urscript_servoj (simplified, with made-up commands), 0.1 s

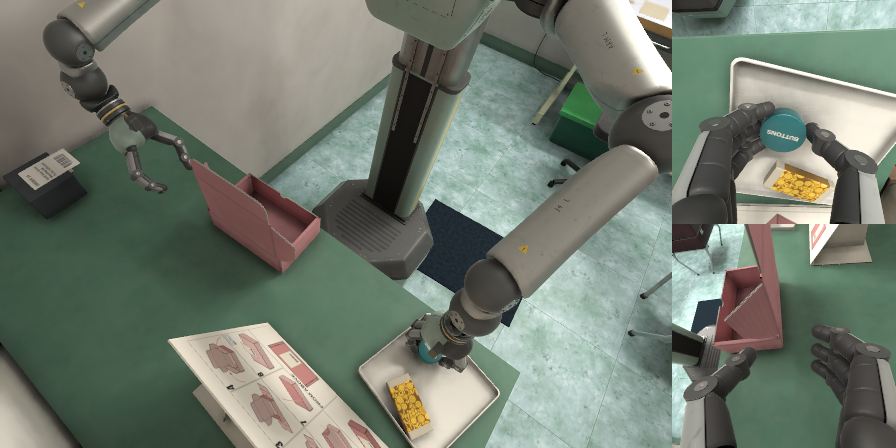R joints 81 28 -102 35 -69 55 101, 656 -210 944, -7 73 -68, 100 4 -5, 61, tips 0 -40 145, 23 38 146, 0 38 146, -23 39 146. L joints 85 49 -121 71 -55 7 19, 558 438 809, 1 0 -100, 11 99 0, 46, tips 0 32 145, 23 -19 146, 0 -32 146, -23 -25 147. Torso joints 795. Base. Camera 867 364 1577, -46 -30 -84, -63 78 7
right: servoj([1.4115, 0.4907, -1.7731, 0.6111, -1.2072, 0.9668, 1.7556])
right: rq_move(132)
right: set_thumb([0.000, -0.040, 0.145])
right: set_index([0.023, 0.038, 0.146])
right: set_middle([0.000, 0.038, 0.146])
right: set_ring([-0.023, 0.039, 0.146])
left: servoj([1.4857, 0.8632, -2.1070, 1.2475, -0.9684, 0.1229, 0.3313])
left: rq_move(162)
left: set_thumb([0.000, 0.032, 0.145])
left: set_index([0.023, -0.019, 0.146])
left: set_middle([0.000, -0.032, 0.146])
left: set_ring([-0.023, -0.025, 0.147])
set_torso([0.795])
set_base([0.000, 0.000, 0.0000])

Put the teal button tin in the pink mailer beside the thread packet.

right: servoj([1.4113, 0.4919, -1.7710, 0.6128, -1.2082, 0.9648, 1.7553])
left: servoj([1.5402, 0.8956, -2.0938, 1.3035, -1.0242, 0.1142, 0.3390])
left: rq_move(191)
left: set_thumb([0.000, 0.022, 0.142])
left: set_index([0.023, -0.014, 0.144])
left: set_middle([0.000, -0.026, 0.146])
left: set_ring([-0.023, -0.018, 0.145])
